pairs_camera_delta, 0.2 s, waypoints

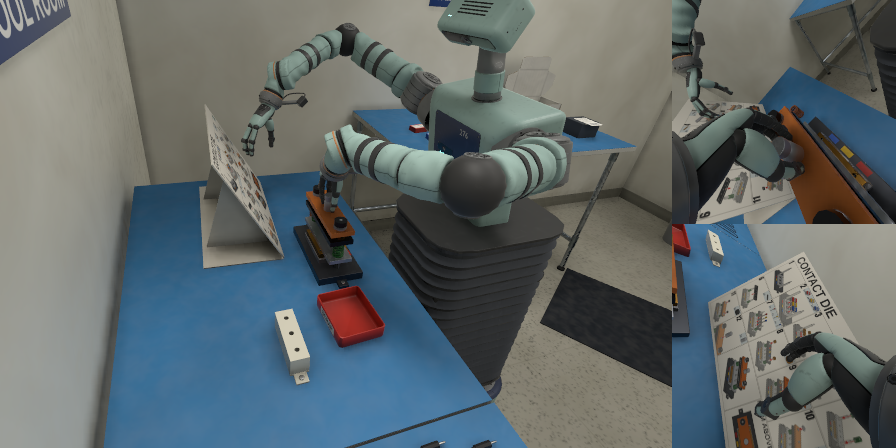R -207 -210 1110, -8 84 53, -58 40 -71, 70, tips 12 -2 104, 20 80 105, 6 81 105. L -16 -50 957, -7 85 52, 33 52 -79, 31, tips 13 -17 105, 20 -61 105, 5 -61 106. Base. Camera 619, 7 -84 -53

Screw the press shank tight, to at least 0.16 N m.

R: position x=+0 y=+0 z=+0 thumb thumb_x=+0 thumb_y=+0 thumb_z=+0 index index_x=+0 index_y=+0 index_z=+0 middle middle_x=+0 middle_y=+0 middle_z=+0 | L: position x=+1 y=-1 z=+1 rotation rx=+2.3 ry=-20.7 rz=-12.9 grip=+1 thumb thumb_x=+0 thumb_y=+1 thumb_z=+0 index index_x=+0 index_y=+0 index_z=+0 middle middle_x=+0 middle_y=+0 middle_z=+0 | base forward=+0 left=+0 turn_left=+0.0
